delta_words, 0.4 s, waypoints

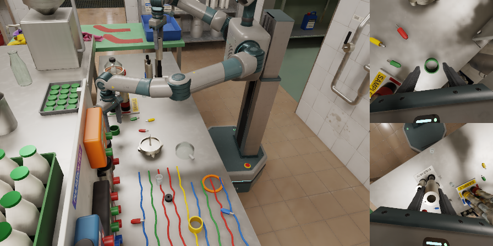R -138 605 1466, 0 100 0, -41 0 -91, 42. L -338 840 983, 0 100 0, -48 0 -88, 76. Base. Camera 888, 2 64 77, 100 -4 0

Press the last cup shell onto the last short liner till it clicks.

R down 97 away 1 tipaway 0 close 13 L left 1 down 12 tipaway 0 B500500500
